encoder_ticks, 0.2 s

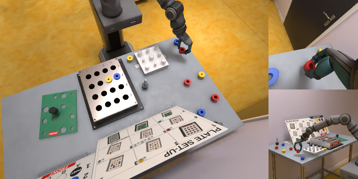R joints -19 35 6 83 -5 26 2, 581 244 49, 0 0 -100, 91 42 0, 27, tips 13 19 104, 18 59 105, 4 59 105. Torso joints 493. Base. Camera 926 -187 660, -35 13 -93, 39 92 -1
1831,2446,2119,2987,1986,2340,2075,27,13,19,104,18,59,105,4,59,105,493,0,0,2048

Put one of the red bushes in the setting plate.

1886,2345,2091,3090,2002,2337,2086,12,14,28,103,17,52,103,4,56,105,493,0,0,2048
